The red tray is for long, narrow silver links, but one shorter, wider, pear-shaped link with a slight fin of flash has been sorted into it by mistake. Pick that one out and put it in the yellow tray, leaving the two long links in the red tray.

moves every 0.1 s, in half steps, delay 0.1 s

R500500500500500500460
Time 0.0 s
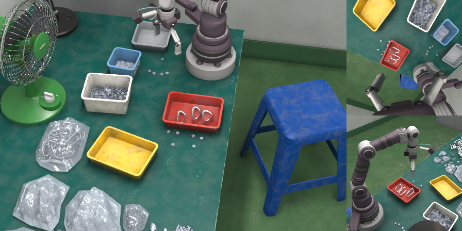C548 R500767566500600500442500582092e526727606

R510510496500498500460
R527524492498494501460
R553548485497486503500
R577570478496480501460
R594586473494476502460
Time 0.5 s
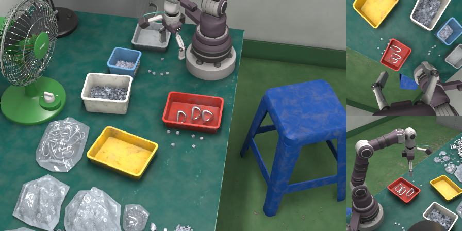C548 R506773564499600499438500578070e529726607

R600596471495474504460
R601602470495472510460
R597606471496472514462
R592612472496472517500
R584616471495472518500
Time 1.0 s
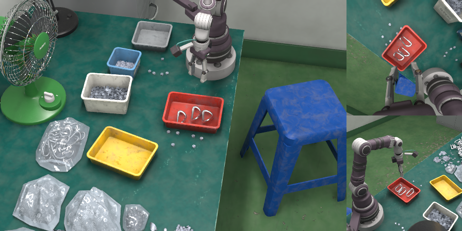C548 R526793558493600496424497565024e533727604

R570616473495472518500
R550610478496476517500
R531594484496480514500
R516574488
R508550493498492504500
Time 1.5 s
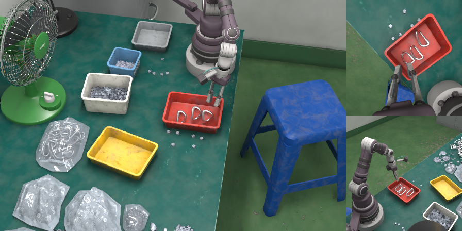C548 R535814554483598491416490553014e537734591

hold
hold
hold
hold
R498502501
R498506504493496501500
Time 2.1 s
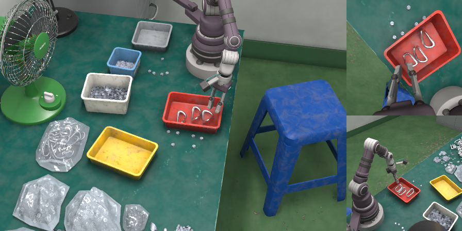C548 R536817553482598491415489552014e538736589

R497514508486494502500
R497528505483492502500
R493540501484492500500
R492546494
R491546492
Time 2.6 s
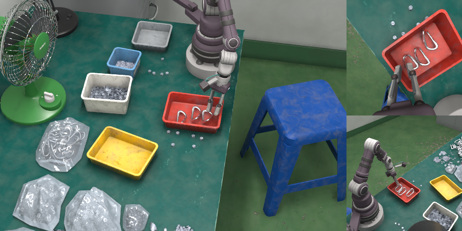C548 R535823554482597481413493549014e537737587

R493536492498500501500
R495528494
hold
hold
hold
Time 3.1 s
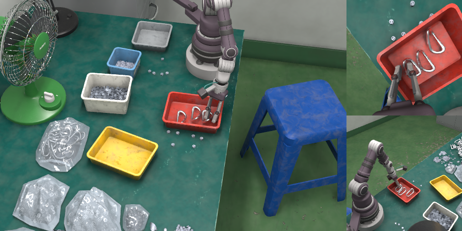C548 R534828553481596481413493549014e537741584

hold
R500500500500500500486
hold
hold
hold
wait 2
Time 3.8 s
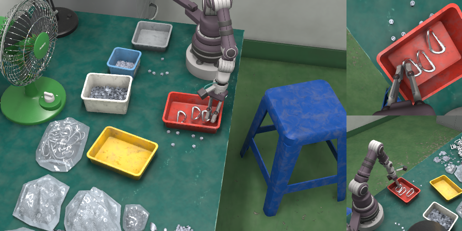C548 R534828553481596480413493549007e537741584

hold
hold
R500486500
R500470497
R488450489496502498500
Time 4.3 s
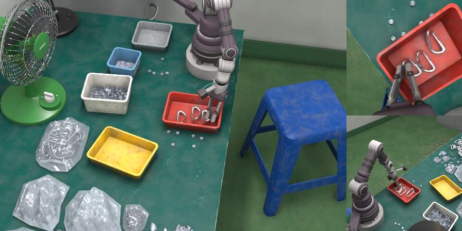C548 R534827553481596481413493549006e537740585

R472438477493506498500
R444436461486512496500
R423442445482516497500
R405452434477520499500
R395460430473520500500
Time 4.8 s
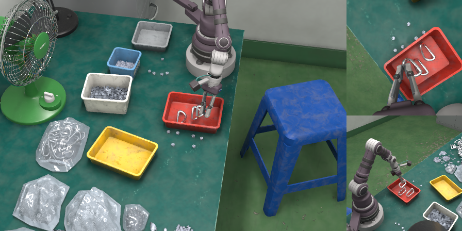C548 R525816546482595475416498554006e532735589

R394466428473522500500
R391472428472522501500
R390478426472522501500
R390484426469522501500
R389488425469522501500
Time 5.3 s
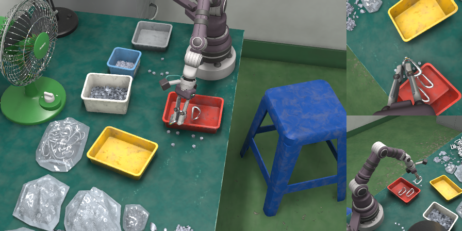C548 R504810532477589461425510566006e524740587

R391494425469522501500
R401502430472522501500
R413508441475520498500
R433512455480514499500
R453512467484510500500
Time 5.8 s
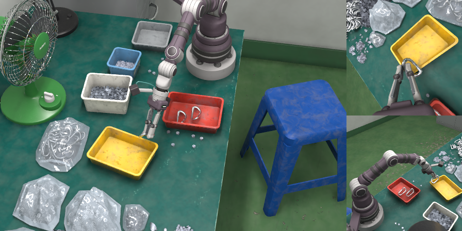C548 R484809518471581448435523573006e516752581

R472510480490506501500
hold
hold
hold
hold
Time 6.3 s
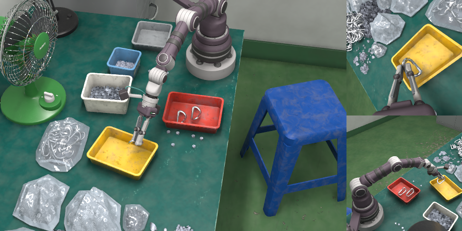C548 R479811515469578445438527573006e514756580

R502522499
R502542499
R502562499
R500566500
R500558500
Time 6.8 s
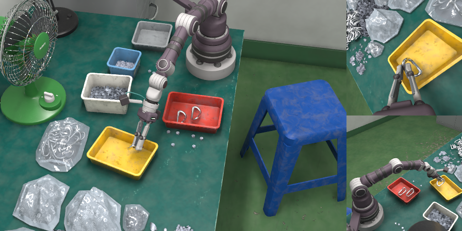C548 R479819515469578445438527573006e513761579

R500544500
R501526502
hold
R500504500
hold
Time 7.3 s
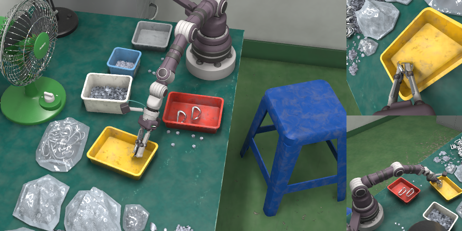C548 R479824515469578445438527573005e513765579

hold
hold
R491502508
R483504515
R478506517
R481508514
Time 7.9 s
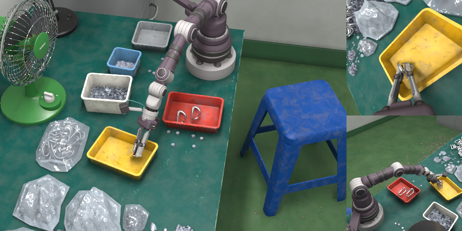C548 R478825516469578445438527573005e512765579

R487508509
R495506504500500500517
R502502496
R509498489500500500534
R514494485
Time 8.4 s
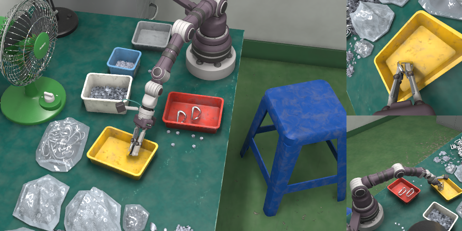C548 R476826517469578445438527573012e511766580

R517492483
R512492487
hold
hold
hold
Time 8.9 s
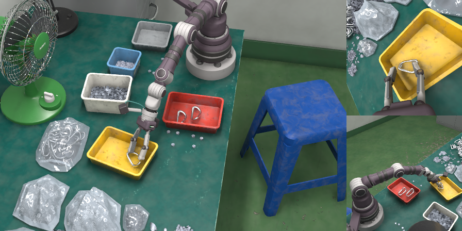C548 R478825515469578445438527573040e513767579

hold
R504490507
R508478515
R514460528
R519444537500500500540
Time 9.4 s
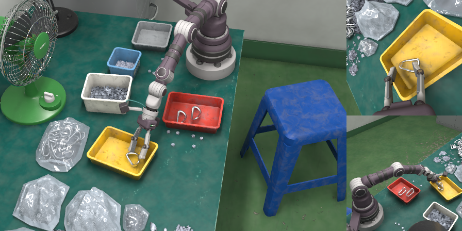C548 R479823516469578445438527573040e513762579

R524424543500500500540
R526410544500500500540
R522404540500500500540
R516406531500500500540
R510420520500500500537
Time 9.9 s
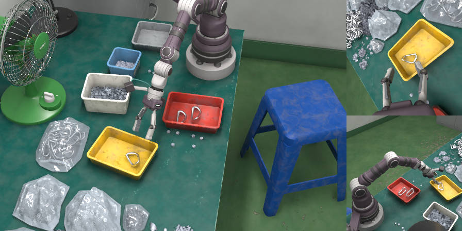C548 R483807524469577445438527573060e516743587

R508436512
R504460505
R501480502
hold
hold
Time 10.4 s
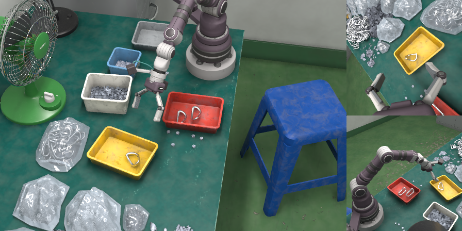C548 R484797526469577445438527573092e518739590

hold
hold
hold
hold
hold
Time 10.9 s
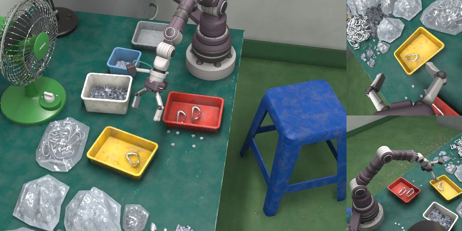C548 R484797526469577445438527573092e518739590

hold
hold
hold
hold
hold
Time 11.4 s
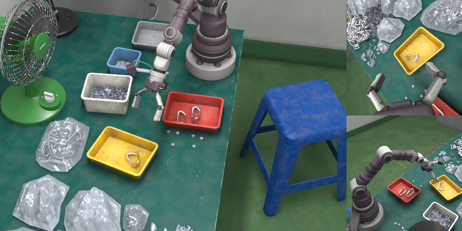C548 R484797526469577445438527573092e518739590

done
